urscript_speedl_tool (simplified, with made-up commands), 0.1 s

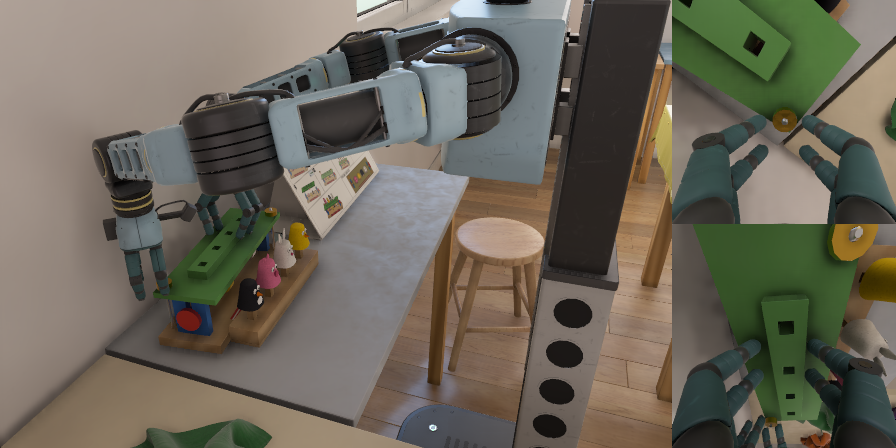R -221 506 945, -7 97 -23, 96 0 -29, 47, tips 18 -32 131, 19 32 131, -19 32 131, -19 -32 131. L -321 508 767, 0 100 0, 35 0 -94, 36, tips 19 26 131, 19 -26 131, -19 -25 131, -19 25 131. Base. Camera 631, -1 47 88, 100 3 0

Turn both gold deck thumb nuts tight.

right: speedl(in_tool([0.000, 0.000, 0.000, 0.00, 0.00, 0.00]), a=5)
right: rq_move(147)
right: set_thumb([0.000, 0.000, 0.000])
right: set_index([0.000, 0.000, 0.000])
right: set_middle([0.000, 0.000, 0.000])
right: set_ring([0.000, 0.000, 0.000])
left: speedl(in_tool([0.000, 0.000, 0.000, 0.00, 0.00, 0.00]), a=5)
left: rq_move(172)
left: set_thumb([0.000, 0.000, 0.000])
left: set_index([0.000, 0.000, 0.000])
left: set_middle([0.000, 0.000, 0.000])
left: set_ring([0.000, 0.000, 0.000])
set_base([0.000, 0.000, 0.00])
